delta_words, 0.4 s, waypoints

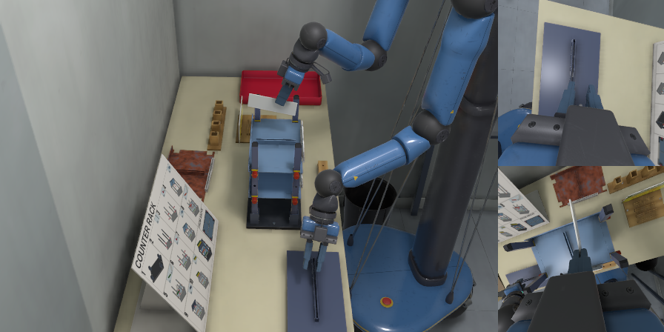R 92 900 1422, -36 93 3, 20 4 98, 2. L 164 1152 1005, -18 85 -49, -98 -12 15, 24. Base. Camera 1246, 0 63 78, 100 0 0

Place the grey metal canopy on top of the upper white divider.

R right 10 down 39 near 45 tipaway 2 ccw 8 tipright 6 close 1 L right 8 down 12 near 21 tipnear 14 ccw 6 tipright 4 B500500500
